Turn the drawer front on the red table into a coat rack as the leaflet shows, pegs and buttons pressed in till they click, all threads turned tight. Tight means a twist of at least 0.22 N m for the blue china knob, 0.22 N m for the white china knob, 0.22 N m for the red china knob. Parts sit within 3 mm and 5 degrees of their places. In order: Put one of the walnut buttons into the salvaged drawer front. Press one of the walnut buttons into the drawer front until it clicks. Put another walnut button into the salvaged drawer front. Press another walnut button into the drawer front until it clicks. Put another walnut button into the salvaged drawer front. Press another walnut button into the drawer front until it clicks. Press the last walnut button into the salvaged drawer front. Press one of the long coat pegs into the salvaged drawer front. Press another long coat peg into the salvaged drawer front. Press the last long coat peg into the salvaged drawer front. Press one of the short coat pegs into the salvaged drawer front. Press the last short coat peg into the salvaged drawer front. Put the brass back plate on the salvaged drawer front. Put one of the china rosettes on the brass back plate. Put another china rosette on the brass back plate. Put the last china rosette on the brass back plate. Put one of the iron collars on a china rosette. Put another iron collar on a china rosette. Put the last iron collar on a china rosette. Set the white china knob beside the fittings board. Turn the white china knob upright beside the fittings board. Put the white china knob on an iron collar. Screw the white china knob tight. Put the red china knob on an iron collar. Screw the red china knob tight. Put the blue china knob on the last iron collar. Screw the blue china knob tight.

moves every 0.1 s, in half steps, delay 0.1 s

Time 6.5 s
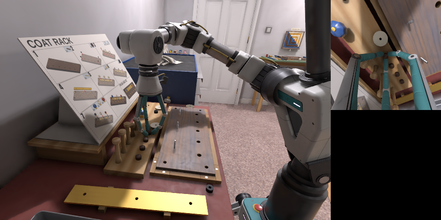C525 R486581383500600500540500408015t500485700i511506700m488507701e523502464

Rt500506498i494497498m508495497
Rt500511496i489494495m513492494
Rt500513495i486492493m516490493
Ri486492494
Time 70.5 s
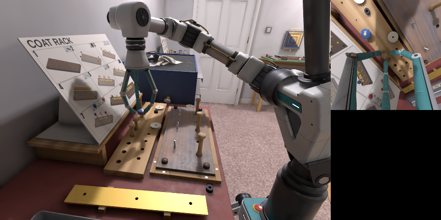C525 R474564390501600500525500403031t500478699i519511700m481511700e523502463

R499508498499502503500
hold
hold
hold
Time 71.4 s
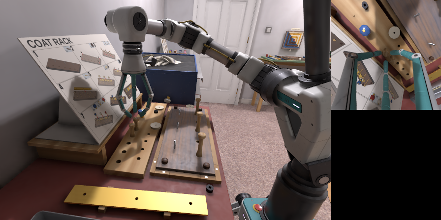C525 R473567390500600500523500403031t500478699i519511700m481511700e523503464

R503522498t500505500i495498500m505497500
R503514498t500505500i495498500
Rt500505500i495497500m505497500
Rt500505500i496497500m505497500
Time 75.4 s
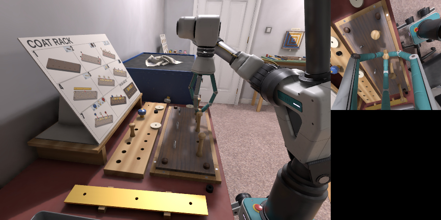C525 R532569408500600500555499417015t500486698i512508699m488507699e545505495

hold
R501502497t500523491i468482484m532481483
R501504497t500524491i467481483m533480482
R501508497m534480482
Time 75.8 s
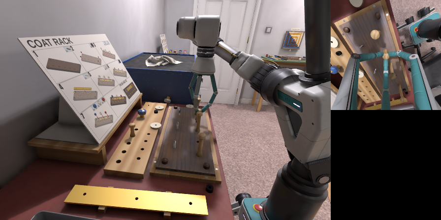C525 R532570408500600500555499417015t500487698i512508699m488507699e545505495

R501512497
R501516497
R501516497
R502518499
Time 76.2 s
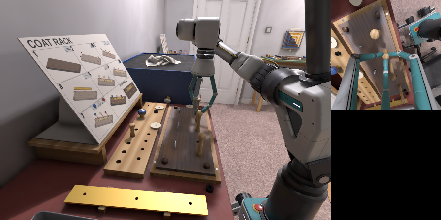C525 R532571408500600500555500417015t500487698i512508699m488507699e544505495

R502522499
hold
hold
Rt500525490i468481484m533481483
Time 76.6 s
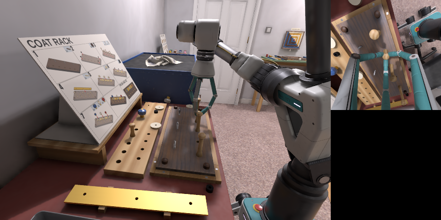C525 R532572408500600499555500417015t500487698i512507698m488507699e544506495

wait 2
R502504499e506502506
R502498499
R502496499
R502494499t500519493i475485489m525485488
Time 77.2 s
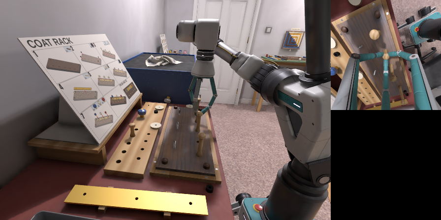C525 R532572408500600499555499417015t500487698i512507698m488507699e544505495

Rt500507498i491495497m509495497
Rt500499500i501500500m499500500
Rt500499500i501500500m499500500
Rt500498500i501501500m499501500
Rt500498500i501501500m499501500
Rt500497499i503502499m497502499
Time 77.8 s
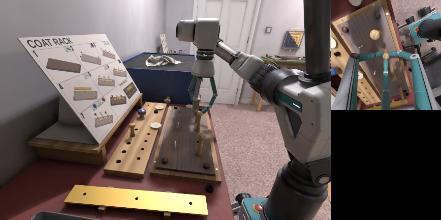C525 R532572408500600500555499417021t500484698i514509699m486508700e545505495

Ri502501499m498501499
Rt500498500i502501500m497502500
Rt500498502i502501501
Rt500498502m498501501
hold
R501494497t500499500i501500500
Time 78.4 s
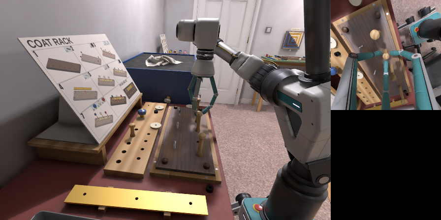C525 R532571408500600500555499417030t500479700i518511699m482511700e545505495

R501474497
R493456492
R458456476
R420470460500496500500
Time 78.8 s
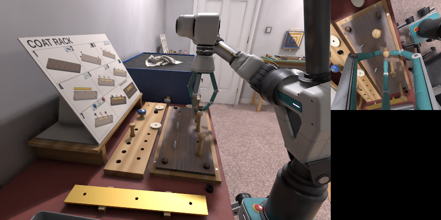C525 R530566407500600499555499417030t500478699i519511699m481511700e544503494

R387486444500492500500e445494440
R377494439501490502500e442494430
R374494438501490502500e442496427
R372496439501490502500
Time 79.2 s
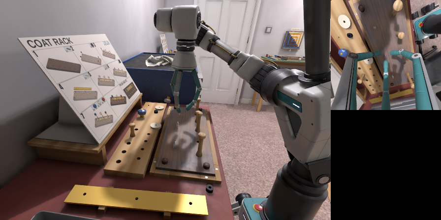C525 R512564398501600500559499419030t500478699i519511699m481511700e536501485

R371498437499490503500
R374498438499488503500
R375498440500488504500
R384498444500488504500
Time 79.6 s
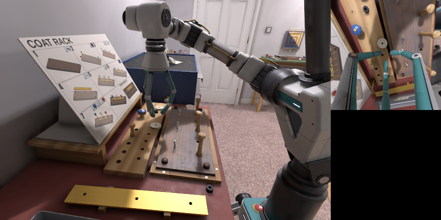C525 R486564386502600500565499424030t500478699i519511699m481511700e524502465

R408500455500490504500
R437504468
R466506483499496503500
R488508491
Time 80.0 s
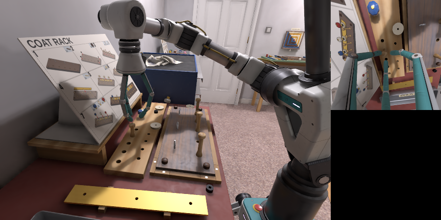C525 R473565379501600500568500427030t500478699i519511699m481511700e519504455

R498506497
hold
hold
hold
R503508498
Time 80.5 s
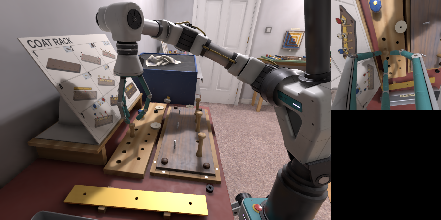C525 R472566379500600500569500427030t500478699i519511699m481511700e519505454

R503516498
R503526498
R503526498t500503500i498499500m503498500
R503522498t500505500i496498500m505497500
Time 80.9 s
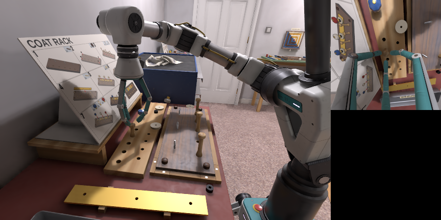C525 R472569379500600500569500427030t500478699i519511699m481511700e518507455

R502514499
R502506499t500505500i496498500m505497500
Rt500505500i496497500m505497500
Rt500501500m501499500
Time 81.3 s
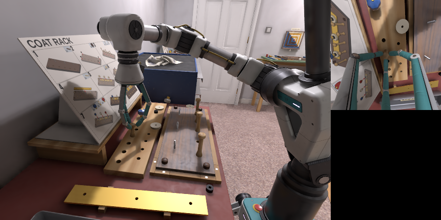C525 R472572379500600500569500427019t500484700i515509699m487508700e518507455

Rt500504498i495497498m506496497
Rt500510496i488493495m514492494
R502496499t500514495i483490493m518490492e502496499
R503478498t500515495i482489492m519489492
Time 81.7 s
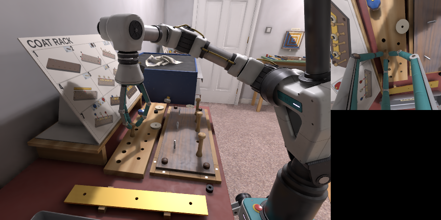C525 R472572379500600500569500427017t500486699i513508699m488507699e518507455

R510460497i481489492
R544456492
R584464489
R624476486500492500500
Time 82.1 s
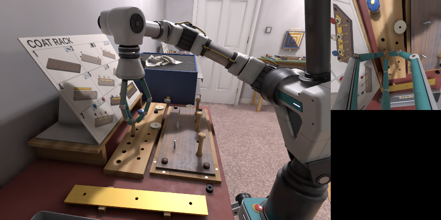C525 R476567378500600500569500427016t500486699i513508699m488507699e520503457

R644486483500480500500
R652492481500464500500t500516494i479488490m522487490
R652494481502452499500t500518493i476486489m524485489e512488521
R652494481501446497500t500520492i474485487m527484487e510490513
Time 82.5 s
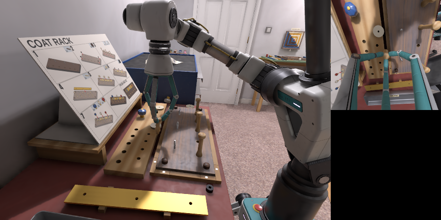C525 R501564376499600500578501438016t500486698i513508699m488507699e524500462

R646496482501446497500i474485488e508490505
R619498484501454497500
R586502488501464497500i474484488
R549508492501478497500
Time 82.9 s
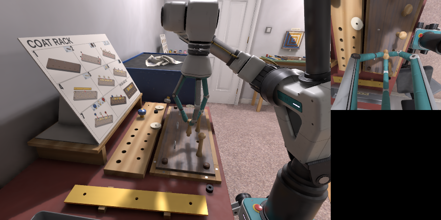C525 R525564373499600500594501465015t500487698i512508699m488507699e525497462

R521512497
hold
hold
hold
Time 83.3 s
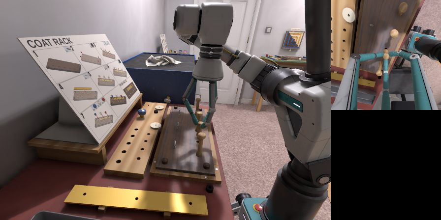C525 R529565373500600500596500471015t500487698i512508699m488507699e524498461

hold
R502504499
R502510499
R502514499
R502514499
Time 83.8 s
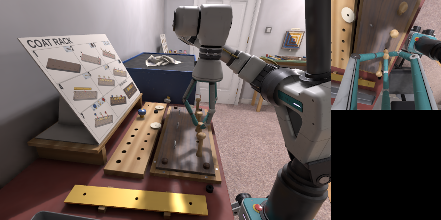C525 R529567373500600500596500471015t500487698i512508699m488507699e524499461

R503512498
R502510496
hold
hold
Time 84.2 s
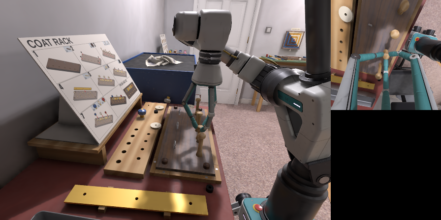C525 R529569373500600500596500471015t500487698i512508699m488507699e523500461

R502500499
Rt500512496i482489492m520489491
hold
Rt500516495i477486490m524486489
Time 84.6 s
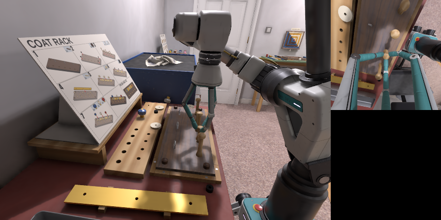C525 R529569373500600500596500471016t500486698i513508699m488507699e523500461

R500502496t500520493i472484487m528484487
R500506496t500522492i470483485m530483485
R500510496t500525490i467481483m533481483
R501512497
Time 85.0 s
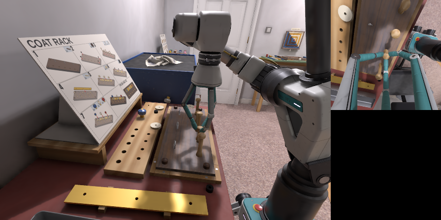C525 R528570373500600500596500471015t500486698i512508698m488507699e523500461

R501516497
R499516498t500524491
R499520498
R500522500
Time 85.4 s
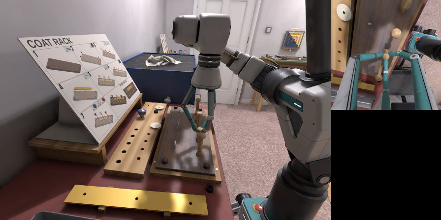C525 R528571373500600500596500471015t500487698i512508698m488507699e523501461

hold
R502514499
Rt500525490i469481485
hold
hold
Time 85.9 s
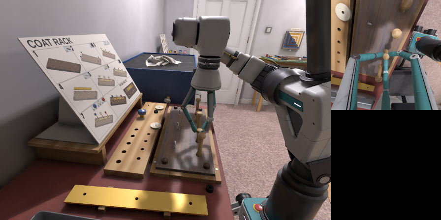C525 R528572373500600500596500471015t500487698i512508698m488507699e523502461

R501506497
R501498497
R502496499
R502494499t500519493i476485489m525485488
Rt500507498i491495497m509495497
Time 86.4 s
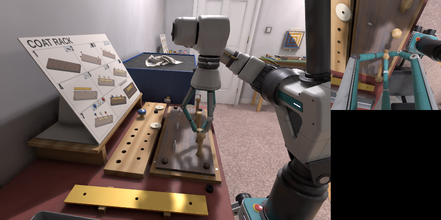C525 R528572373500600500596500471015t500487698i512508698m488507699e523502461

Rt500499500i501500500m499500500
Rt500499500i501500500m499500500
Rt500498500i501500500m499501500
Rt500498500i501501500m499501500
Rt500497499i502501499m498501499
hold
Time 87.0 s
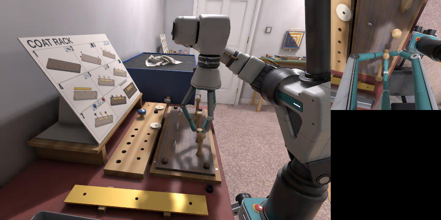C525 R528571373500600500596500471021t500484698i515509699m486509699e523501461

Rt500499500i502501500m497502500
Rt500498502m497502501
Rt500498502i502500501
Rt500498501i502500501
R501494497m499500500
R501474497t500499500
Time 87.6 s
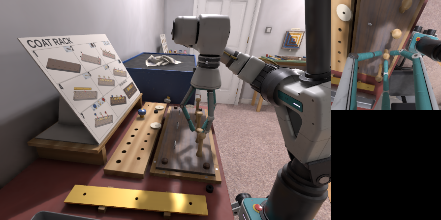C525 R528571373500600500596500471029t500479699i518511699m482511700e523501461

R499450494500498500500t500497500i502501500m497501500
R487426478500486500500t500491500i507504500m493504500
R469418456500470500500t500487500i511507500m489507500
R445432428500448500500t500484500i514508500m486508500
